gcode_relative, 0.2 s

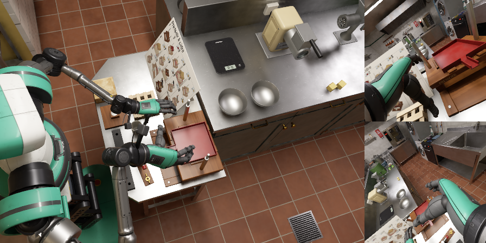R 450 -114 536, 55 62 -56, 65 -74 -18, 96, tips 15 -12 123, 21 106 124, 4 106 125, -13 107 122, -28 104 102. L 487 144 133, 41 -16 -90, -90 6 -43, 96, tips 15 31 111, 21 -122 113, 4 -123 114, -13 -124 110, -29 -120 90. Base. Camera 287 -432 1424, 20 37 -90, 95 -30 9

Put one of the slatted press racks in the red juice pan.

T2 G91 G1 X-11.9 Y39.3 Z-17.4 A2.4 B7.5 C1.8 S96.0
T2 M100 (thumb) 0.0 2.3 -1.1
T2 M100 (index) 0.0 -0.9 -1.2
T2 M100 (middle) 0.0 0.6 0.0
